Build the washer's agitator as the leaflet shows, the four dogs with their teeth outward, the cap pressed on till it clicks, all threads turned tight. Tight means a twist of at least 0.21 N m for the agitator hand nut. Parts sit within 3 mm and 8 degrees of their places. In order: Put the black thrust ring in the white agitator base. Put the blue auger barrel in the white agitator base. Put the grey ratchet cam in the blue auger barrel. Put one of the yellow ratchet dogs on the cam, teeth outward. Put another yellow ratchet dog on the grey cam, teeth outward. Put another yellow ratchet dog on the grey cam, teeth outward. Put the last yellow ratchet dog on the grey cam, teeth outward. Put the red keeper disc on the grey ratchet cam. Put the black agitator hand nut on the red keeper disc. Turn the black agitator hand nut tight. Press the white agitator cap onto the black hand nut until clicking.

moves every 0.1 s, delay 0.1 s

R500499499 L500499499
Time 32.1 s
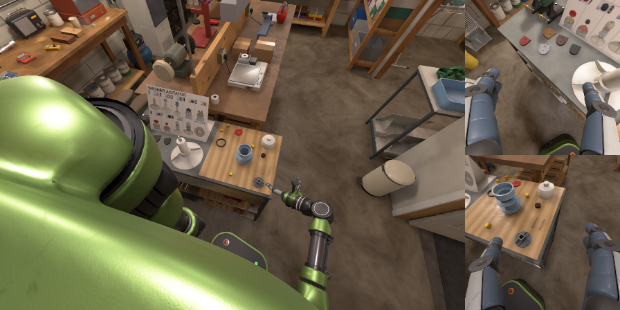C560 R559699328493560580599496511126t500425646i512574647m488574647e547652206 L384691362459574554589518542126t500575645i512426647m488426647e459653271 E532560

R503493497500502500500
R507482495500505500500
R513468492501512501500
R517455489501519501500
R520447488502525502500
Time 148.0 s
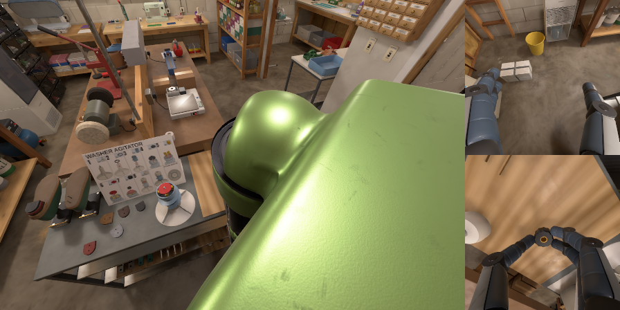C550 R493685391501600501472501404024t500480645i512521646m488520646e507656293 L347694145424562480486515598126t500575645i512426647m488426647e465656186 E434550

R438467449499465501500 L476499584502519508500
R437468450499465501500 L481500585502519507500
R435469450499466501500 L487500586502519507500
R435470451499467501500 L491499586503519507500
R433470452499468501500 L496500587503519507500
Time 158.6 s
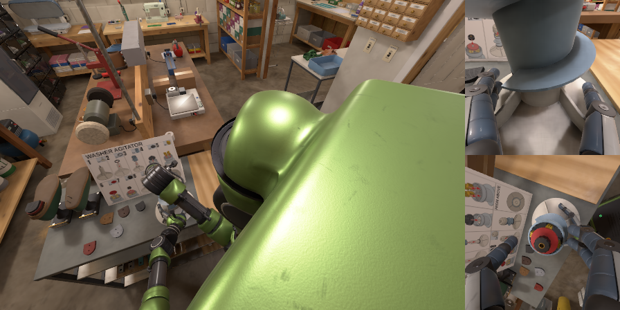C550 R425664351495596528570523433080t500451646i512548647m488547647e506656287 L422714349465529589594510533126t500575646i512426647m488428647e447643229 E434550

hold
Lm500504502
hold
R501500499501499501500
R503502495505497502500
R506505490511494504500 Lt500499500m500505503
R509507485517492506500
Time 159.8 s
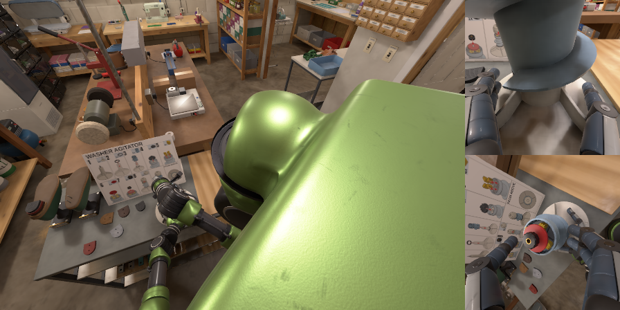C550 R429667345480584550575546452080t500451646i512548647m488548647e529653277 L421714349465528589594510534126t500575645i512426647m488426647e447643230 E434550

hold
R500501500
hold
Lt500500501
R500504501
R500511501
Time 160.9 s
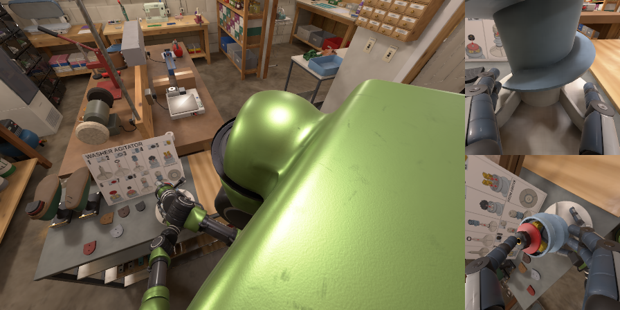C550 R429672344476581554574551456081t500450645i512548647m488548647e534652275 L422714349465528589594510533126t500577645i512426647m488426647e447643229 E434550

R516506503t500503500
R517505496
R513505488t500507501
R504504483t500509501
R493504483t500511501
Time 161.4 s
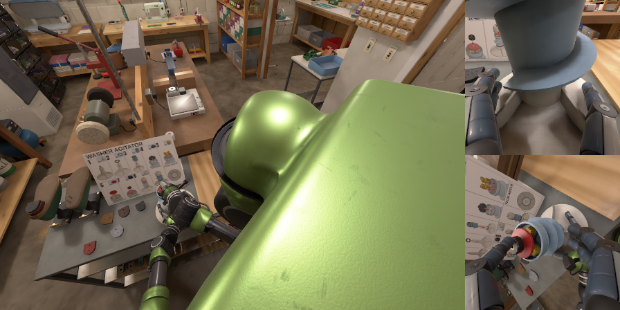C550 R434673344476581554574551457086t500444645i512548647m488548647e538650272 L422714349465528589594510534126t500574646i512426647m488426647e447643230 E434550

R485503489t500512501 Lm500506502
R480504497t500513501 Lt500500501
R481505507t500512501
R487506515t500511501
R496507519 Lt500499500
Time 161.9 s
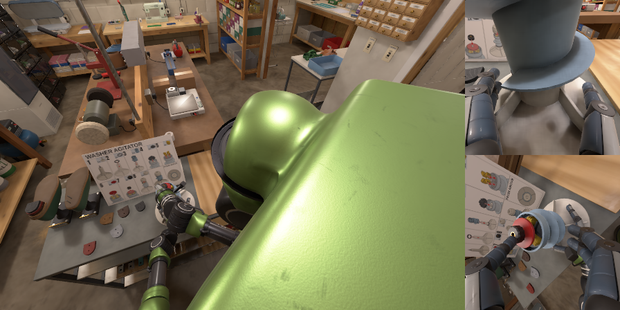C550 R429672341475580555573552456080t500451645i512548647m488548647e536651276 L421714349465528589594510533126t500576646i512426647m488427647e446643230 E434550

R507508519
R515508513t500505501 Lt500498500
R521508504
R520507494t500505501 Lm500504502
R515507486
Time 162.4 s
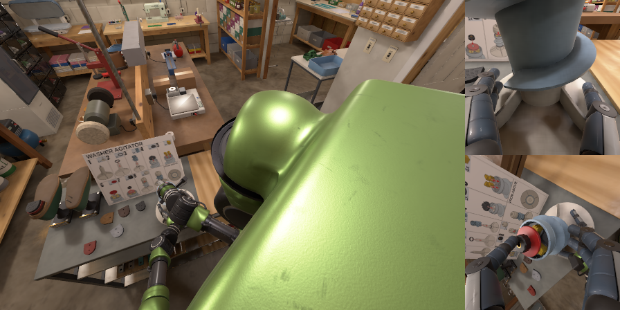C550 R431672346474580554574552457080t500450645i512548647m488548647e536651274 L422714349465528590594510533126t500575645i512426647m488428647e447643230 E434550

R504506482t500510501 Lm500503502
R494505483t500512501
R485505488
R480505497t500513500 Lt500501500
R482506506t500513500 Lm500507503
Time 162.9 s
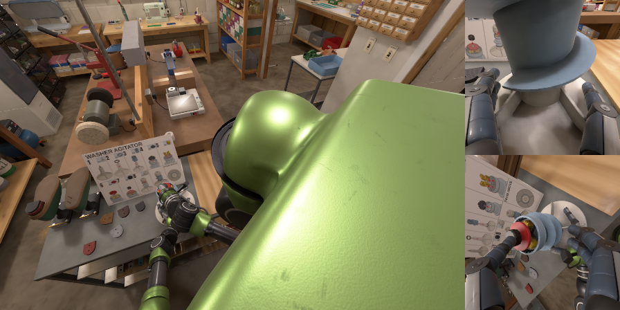C550 R432673340475580555573552456082t500448646i512548647m488548647e539650275 L421714349465528589594510533126t500574646i512426647m488424646e447643230 E434550

R488507515
R497508519 Lm500508503
R507509519 Lm500508503
R515508513t500506501 Lt500499501
R521508505t500505501
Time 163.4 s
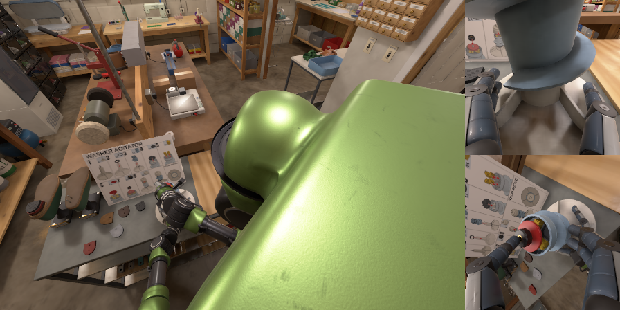C550 R428672345474580554573553457076t500454645i512548647m488548647e534652276 L422714349465528590594510533126t500576645i512426647m488427647e447643231 E434550

R520508495t500505501 Lt500498501
R515507486 Lt500497501m500505502
R504506482t500510500
R494506482 Lt500497501m500505502
R485505488t500513500 Lm500505502
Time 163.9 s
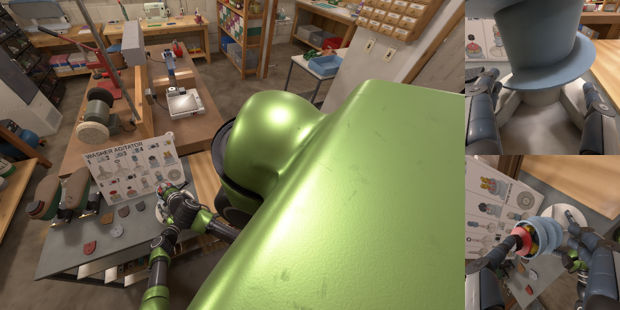C550 R434673343475580554574552457083t500447646i512548647m488548647e539650273 L422714349465528589594510533126t500575646i512426647m488427647e447643230 E434550

R481506497 Lm500505502
R482506507t500512500 Lt500499500
R488507515
R497508519
R507509519t500506501 Lt500501500m500504503
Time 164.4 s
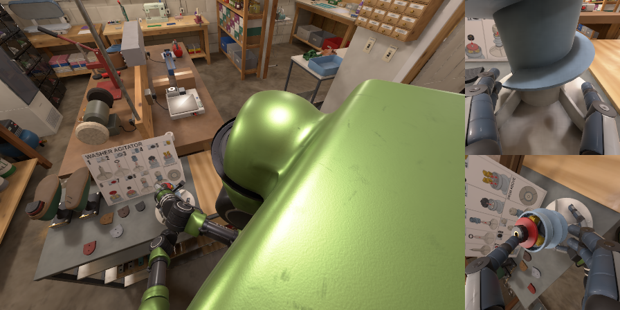C550 R428672342475580555573553457076t500454645i512548647m488548647e534652277 L421714349466528590594510533126t500573646i512426647m488427647e446643230 E434550

R515508513 Lm500504502
R521508504t500505501 Lt500501500m500504502
R520508495
R515507486t500508501
R505506482t500510501
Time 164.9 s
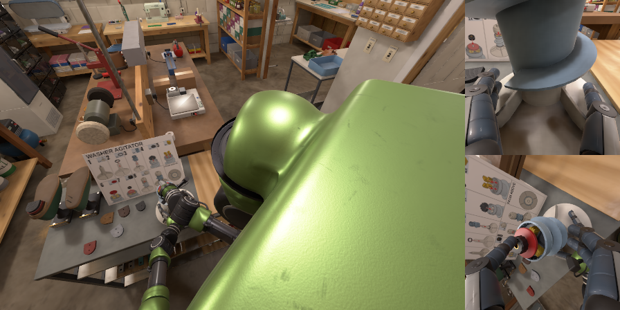C550 R433673345475580554574552457082t500449645i512548647m488548647e537651273 L422714349465528589594510533126t500576645i512426647m488426647e447643230 E434550

R494505482t500512501
R485505488
R480505497t500514501 Lt500498501
R482506507t500513500
R488507515 Lm500507503
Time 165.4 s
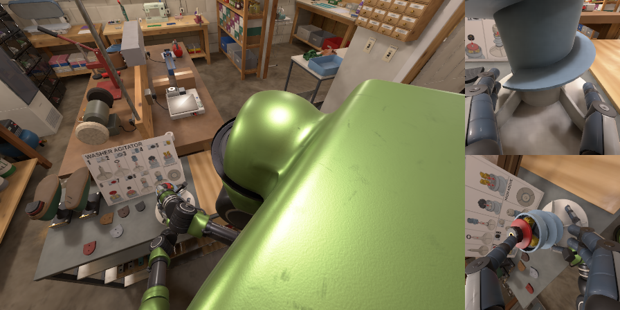C550 R430673340475580555573552456080t500451646i512548647m488548647e537651276 L421714349465528589594510533126t500576645i512426647m488425646e446643230 E434550

R497508519
R507509519t500506501
R515509513t500505501
R521509504t500505501 Lm500506502
R520508495t500505501
